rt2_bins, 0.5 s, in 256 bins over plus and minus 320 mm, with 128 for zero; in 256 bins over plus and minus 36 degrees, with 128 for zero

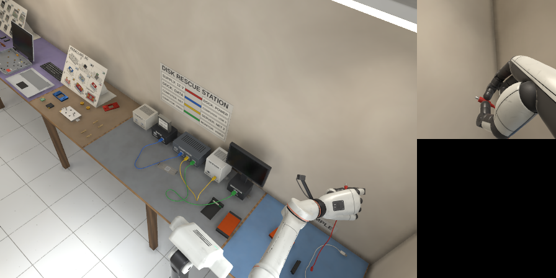R 665 5 617, 84 7 -54, 40 -75 53, 0, tips 25 52 154, 27 77 157, 9 64 88, -14 62 78, -31 60 71. Base. Camera -243 -19 1550, 52 44 -73, 72 -69 11

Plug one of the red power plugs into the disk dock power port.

0 128 128 128 128 128 128 255 128 128 128 128 128 128 128 128 128 128 128 128 128 128 128 128 128 128
